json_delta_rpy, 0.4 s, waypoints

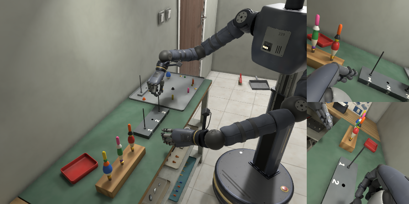R 607 -269 127, 6 12 -99, 89 44 11, 0, tips 17 36 106, 19 52 108, 7 44 69, -10 41 61, -21 40 55. L 665 14 111, -30 -79 -54, -92 38 -4, 96, tips 15 12 123, 21 -106 124, 4 -106 125, -12 -107 122, -28 -104 102. Base. Camera 1077 660 755, -36 -76 -54, -89 46 -5

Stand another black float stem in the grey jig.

{"right": {"position": {"x": -0.1, "y": 0.0, "z": 0.2}, "grip": 0.04, "thumb": {"thumb_x": -0.1, "thumb_y": -5.3, "thumb_z": 0.7}, "index": {"index_x": -0.5, "index_y": 5.3, "index_z": 0.2}, "middle": {"middle_x": -0.1, "middle_y": 0.0, "middle_z": -0.2}, "ring": {"ring_x": -0.2, "ring_y": 0.3, "ring_z": -0.2}, "little": {"little_x": 0.5, "little_y": -0.1, "little_z": -0.1}}, "left": {"position": {"x": -0.1, "y": -0.1, "z": 0.1}}}
